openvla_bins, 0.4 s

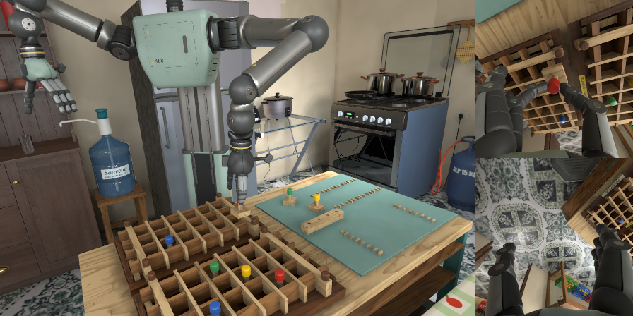R -582 -151 885, 6 95 32, 97 2 -24, 126, tips 0 -75 145, 23 74 147, 0 74 147, -23 74 147. L 9 115 859, 0 94 35, 14 34 -93, 15, tips 0 16 144, 23 -79 145, 0 -16 146, -23 -78 145. Base. Camera 542, -6 -95 -32

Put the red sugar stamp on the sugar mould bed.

127 128 128 128 128 128 255 128 128 128 128 128 128 128 128 128 128 128 128 85 144 142 127 130 131 0 128 128 128 128 128 128 128 128 128 128 128 128 128 128 128
